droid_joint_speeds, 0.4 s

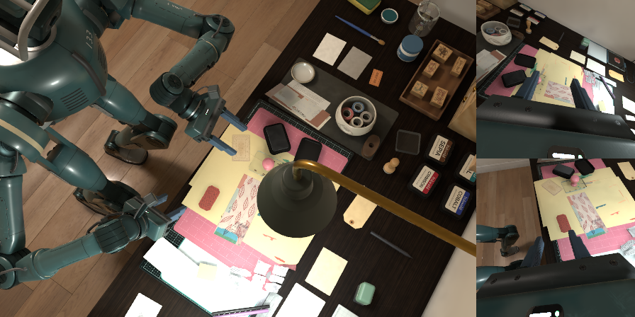R joints 32 53 -19 118 -88 77 -40, 439 -177 125, 25 69 -68, 97 -20 16, 49. L joints 73 14 -62 112 -159 106 73, 527 16 222, 84 0 -54, 5 -99 9, 62. Torso joints 254. Base. Camera 709 -408 1312, -13 33 -94, 91 42 1

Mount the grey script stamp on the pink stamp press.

[0.49, -0.42, -0.47, -0.51, -0.19, 0.34, -0.04, 0.55, 0.23, -0.22, -0.26, -0.75, 0.24, 0.06, 0.44, 0.44, 0.000, 0.000, 0.000, 0.000]
